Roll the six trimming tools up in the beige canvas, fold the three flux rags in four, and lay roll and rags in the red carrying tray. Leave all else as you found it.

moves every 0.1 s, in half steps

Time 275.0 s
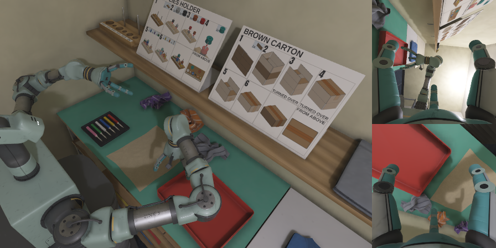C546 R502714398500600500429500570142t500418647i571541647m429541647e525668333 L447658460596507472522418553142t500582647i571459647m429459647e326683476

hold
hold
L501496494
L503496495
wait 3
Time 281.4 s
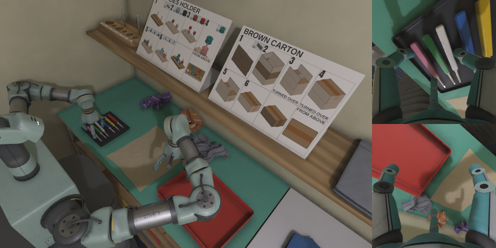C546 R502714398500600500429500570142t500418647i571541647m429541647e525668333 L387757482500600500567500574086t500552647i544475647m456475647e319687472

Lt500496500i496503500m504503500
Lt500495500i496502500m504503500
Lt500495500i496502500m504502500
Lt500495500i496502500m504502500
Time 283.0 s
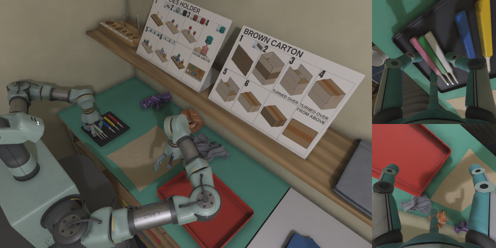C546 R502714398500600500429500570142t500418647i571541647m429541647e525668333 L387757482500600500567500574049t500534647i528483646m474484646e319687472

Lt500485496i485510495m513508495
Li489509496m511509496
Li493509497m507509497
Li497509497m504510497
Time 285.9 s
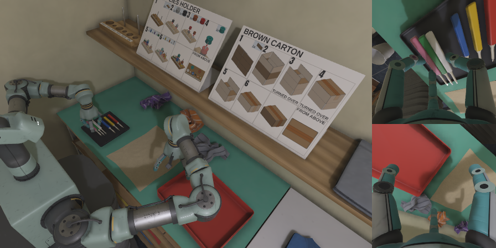C546 R502714398500600500429500570142t500418647i571541647m429541647e525668333 L387750482500600500567500574040t500534647i520484645m480484645e318684472

hold
hold
Li495509497
hold
Li495510497
hold
hold
hold
Lm504510497
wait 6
Lm504510497
hold
Li494507497m507508497
hold
hold
hold
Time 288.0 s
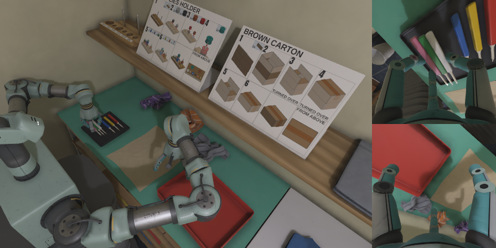C546 R502714398500600500429500570142t500418647i571541647m429541647e525668333 L387750482500600500567500574040t500534647i520484645m481484645e318684472

hold
L513492488
L529488477
L553482462
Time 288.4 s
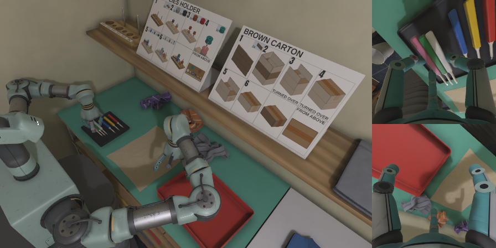C546 R502714398500600500429500570142t500418647i571541647m429541647e525668333 L390749481500600500567500574040t500534647i520484645m481484645e319684473

L569478451m505508497
L581478445
L584480442
L586482442
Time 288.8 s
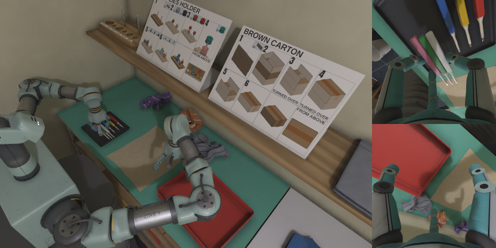C546 R502714398500600500429500570142t500418647i571541647m429541647e525668333 L402746472500600500567500574040t500534647i520484645m481484645e331686477

L586484442
L586488442
L586490442
L586494442
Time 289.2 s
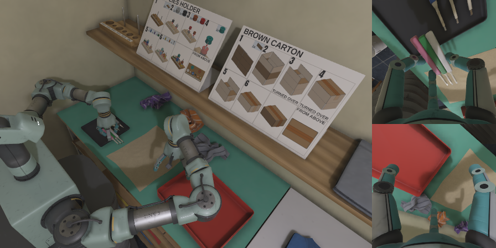C546 R502714398500600500429500570142t500418647i571541647m429541647e525668333 L416745463500600500567500574040t500534647i520484645m481484645e347688480

L586498442
L585502444
L585506444500502498500m505509497
L583508444
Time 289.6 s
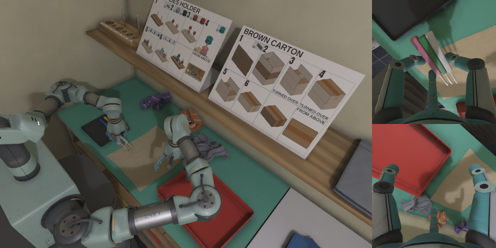C546 R502714398500600500429500570142t500418647i571541647m429541647e525668333 L431746454500600500568500574040t500534647i520484645m481484645e364690481

L583512444500504500500
L583516446500504500500
L585520446500504500500
L585524446500504498500
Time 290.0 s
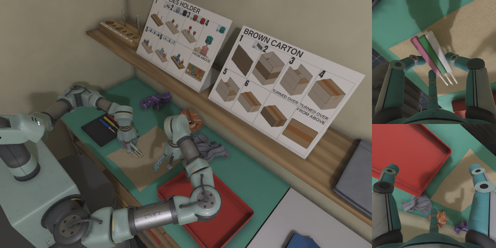C546 R502714398500600500429500570142t500418647i571541647m429541647e525668333 L444749445499600500569501572040t500534647i520484645m481484645e380692478

L582526448500504498500
L571524455500504498500
L556520465500504500500
L533512478
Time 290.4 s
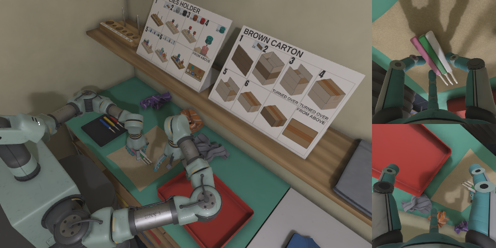C546 R503714398500600500429500570142t500418647i571541647m429541647e525668333 L456753438499600500571501571040t500534647i520484645m481484645e394695473

hold
L503500495
hold
hold
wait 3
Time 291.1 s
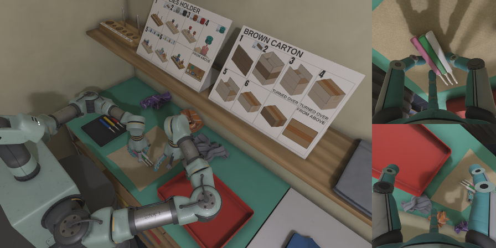C546 R502714398500600500429500570142t500418647i571541647m429541647e525668332 L457754437500600500571501570040t500534647i520484645m481484645e396696472

L496496501
L495496503
hold
hold
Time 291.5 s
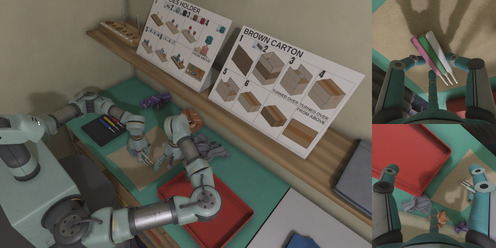C546 R502714398500600500429500570142t500418647i571541647m429541647e525668332 L457753438500600500571500570040t500534647i520484645m481484645e396696472

hold
hold
hold
Li495508497
hold
hold
hold
Lm505510497
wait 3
Li494507497m506508496
hold
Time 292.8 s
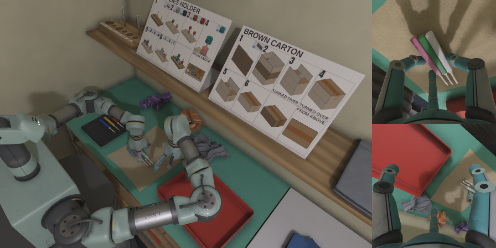C546 R502714398500600500429500570142t500418647i571541647m429541647e525668333 L457753438500600500571500570040t500534647i520484645m481484645e395696472

hold
hold
Li495508497m505508497
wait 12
Lm504509497
hold
hold
hold
L500502498
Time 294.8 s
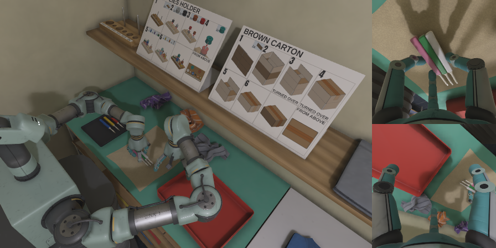C546 R502714398500600500429500570142t500418647i571541647m429541647e525668333 L457753438500600500571500570040t500534647i519484644m481484645e395696472

L501506496m506508497
L503512495
L503514495
L503514496m505508497
